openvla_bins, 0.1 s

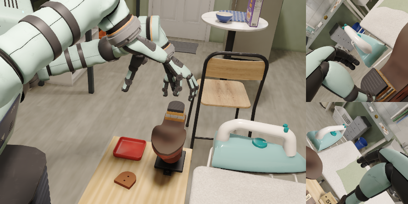R -5 -28 624, -5 86 50, 100 3 6, 81, tips 13 -10 103, 18 89 104, 3 90 105. L 73 -20 909, -5 86 50, -97 -16 17, 60, tips 13 -3 105, 18 -76 105, 4 -76 105. Base. Camera 673, 5 -86 -50

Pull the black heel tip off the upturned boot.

128 128 128 128 128 128 255 128 128 128 128 128 128 128 128 128 128 130 129 128 128 128 178 128 125 128 128 131 128 128 129 128 128 128 128
